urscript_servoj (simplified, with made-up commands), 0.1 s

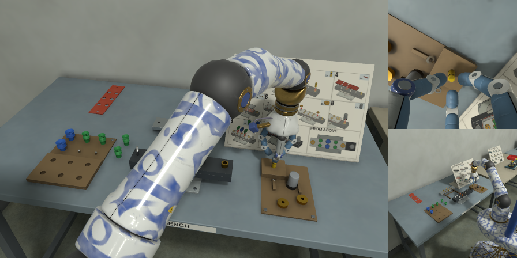R joints 39 51 -1 61 1 68 -30, 520 -378 920, -1 1 -100, 98 -17 -1, 20, tips 0 -18 146, 16 9 146, -16 9 146. Torso joints 515. Base. Camera -140 -131 1494, 81 -1 -59, -1 -100 1
servoj([0.6805, 0.8877, -0.0135, 1.0699, 0.0114, 1.1933, -0.5177])
rq_move(219)
set_thumb([0.000, -0.018, 0.146])
set_index([0.016, 0.009, 0.146])
set_middle([-0.016, 0.009, 0.146])
set_torso([0.515])
set_base([0.000, 0.000, 0.0000])

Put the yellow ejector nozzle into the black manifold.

servoj([0.6797, 0.8858, -0.0141, 1.0763, 0.0106, 1.1859, -0.5166])
set_thumb([0.000, -0.018, 0.147])
set_index([0.015, 0.008, 0.146])
